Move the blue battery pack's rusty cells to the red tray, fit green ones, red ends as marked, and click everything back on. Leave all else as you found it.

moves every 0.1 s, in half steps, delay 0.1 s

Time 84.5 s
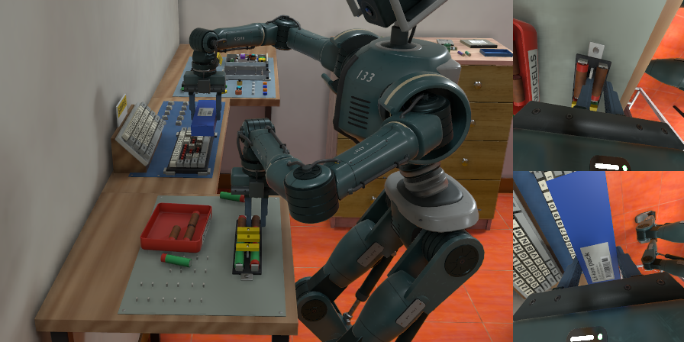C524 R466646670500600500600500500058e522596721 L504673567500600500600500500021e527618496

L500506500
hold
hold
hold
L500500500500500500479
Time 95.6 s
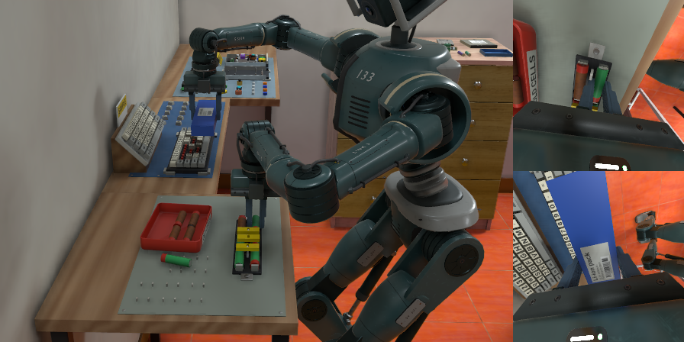C524 R466646670500600500600500500058e522596721 L503674567500600500600500500019e527618496

hold
hold
hold
L500490500
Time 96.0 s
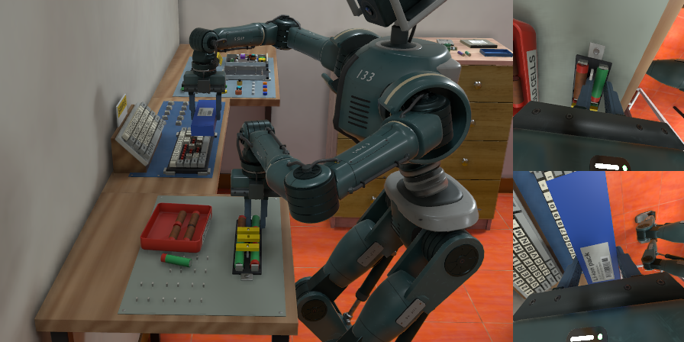C524 R466646670500600500600500500058e522596721 L503674567500600500600500500021e527618496

L500476500
L502474499
L506480500
L515488500
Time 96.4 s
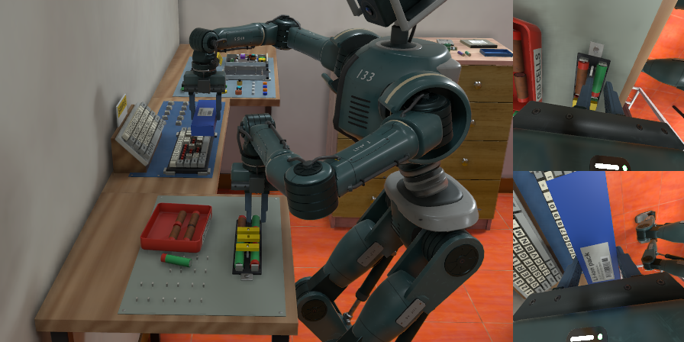C524 R466646670500600500600500500058e522596721 L504669567500600500600500501021e527616496

L523498499
L520510498
L510522499
L500530500
